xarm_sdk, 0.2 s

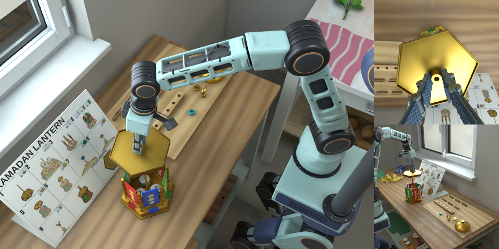R 486 291 302, 14 4 -99, -30 95 0, 21. Base. Camera 70 757 1242, 29 -51 -81, -87 -50 1
arm.set_servo_cartesian([485.9, 290.8, 301.6, 180.0, 8.2, -162.3])
arm.set_gripper_position(131)
base.move(0.0, 0.0, 0.0)

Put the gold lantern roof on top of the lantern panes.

arm.set_servo_cartesian([477.7, 297.7, 293.1, 179.7, 7.9, -162.3])
arm.set_gripper_position(0)
